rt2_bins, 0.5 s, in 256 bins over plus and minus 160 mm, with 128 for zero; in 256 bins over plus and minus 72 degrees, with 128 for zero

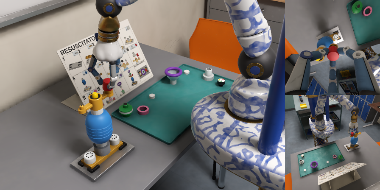R 430 269 286, 9 7 -99, -82 -56 -11, 26, tips 0 -19 145, 19 12 145, -19 11 145. Base. Camera -248 896 833, 54 -64 -55, -78 -63 -3

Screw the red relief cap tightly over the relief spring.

0 128 128 122 123 135 128 235 128 128 128 128 128 128 128 128 128 128 128 128
